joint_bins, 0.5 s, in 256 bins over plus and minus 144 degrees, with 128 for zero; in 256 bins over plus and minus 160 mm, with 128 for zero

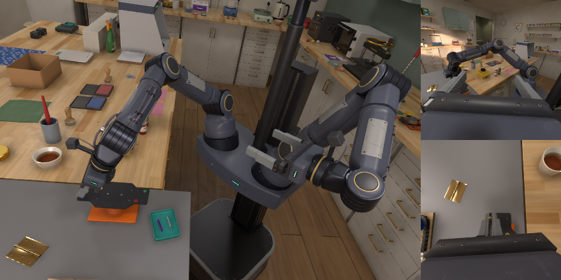R joints -9 58 20 59 -67 69 80, 685 -118 90, 40 -30 -87, -60 -80 0, 5. L joints 61 4 34 101 58 104 64, 358 216 341, 7 -100 -7, -100 -6 -3, 110. Torso joints 496. Camera 848 453 702, -62 -52 -59, -71 69 14

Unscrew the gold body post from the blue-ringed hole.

146 124 144 137 134 113 78 0 128 128 128 128 128 128 128 255 128
